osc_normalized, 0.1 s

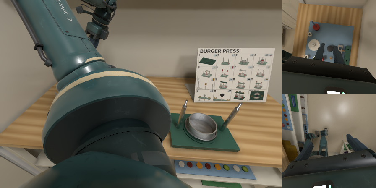R 307 -281 263, 0 0 -100, 0 -100 0, 110. L 3 700 283, -49 10 -87, 44 88 -15, 30. Base. Head 72 39. Camera 55 82 482, 23 74 -64, 95 -30 0

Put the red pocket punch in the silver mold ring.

[0.000, 0.000, 0.000, 0.000, 0.000, 0.000, -1.00, -0.136, -0.020, -0.046, 0.037, -0.003, 0.176, 0.46, 0.000, 0.000, 0.000, 0.000, 0.000]
